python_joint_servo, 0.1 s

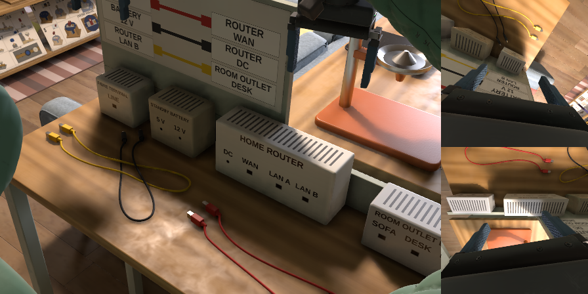R joints 97 47 -66 110 -75 115 -112, 678 -212 312, -1 0 -100, 0 100 0, 110. L joints 95 49 -67 97 97 -115 51, 778 302 289, -1 0 -100, 0 100 0, 110. Torso joints 512. Base. Camera -87 -370 721, 73 33 -60, 42 -91 1
right.servo_j([1.697, 0.818, -1.151, 1.922, -1.301, 2.013, -1.959])
right.gripper.move(0.110)
left.servo_j([1.655, 0.848, -1.172, 1.701, 1.690, -2.014, 0.891])
left.gripper.move(0.110)
torso.move(0.512)
base.move(0.000, 0.000, 0.000)

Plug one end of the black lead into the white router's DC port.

right.servo_j([1.699, 0.824, -1.146, 1.932, -1.296, 2.012, -1.954])
left.servo_j([1.659, 0.849, -1.170, 1.711, 1.693, -2.017, 0.900])
base.move(-0.028, 0.004, -0.073)
